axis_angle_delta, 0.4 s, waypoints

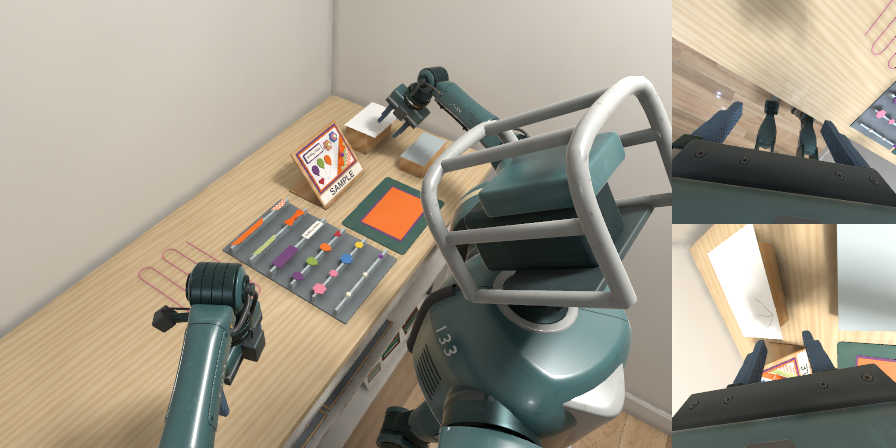R 347 -763 119, 48 -16 -86, -82 27 -51, 50. L 402 110 229, 0 0 -100, 0 -100 0, 110. Base. Camera 173 421 920, 18 -68 -71, -96 -29 2

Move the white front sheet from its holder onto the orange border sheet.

right position: 3.5 -0.9 -3.9; rotation: 1.00 -0.08 0.06 0.5
left position: 0.0 0.0 0.0
base: 0.0 0.0 0.0
